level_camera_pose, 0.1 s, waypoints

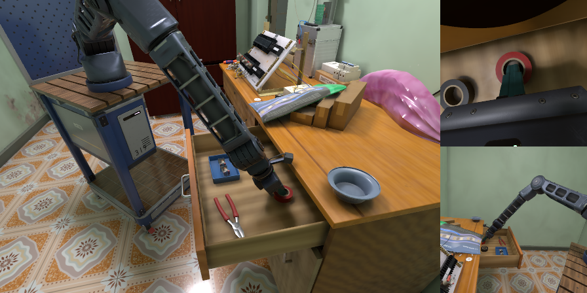R 168 542 510, 54 84 10, 18 0 -98, 0. Camera 562, -4 56 83, 100 6 0
R542636378554584510518500402000

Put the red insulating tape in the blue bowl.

R541636377549587509518500402000
